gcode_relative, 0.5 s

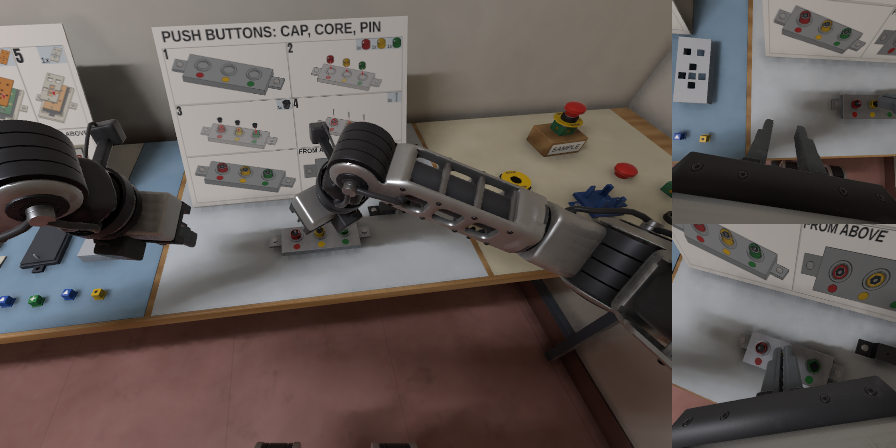R 460 30 48, 36 28 -89, 61 -79 0, 2. L 383 225 99, 41 -3 -91, -8 -100 0, 31. Base. Head 0 50. Camera 117 0 445, 64 0 -77, 0 -100 0

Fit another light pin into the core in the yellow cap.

T1 G91 G1 X-0.1 Y-0.3 Z-12.0 A0.0 B0.0 C0.0 S0.0
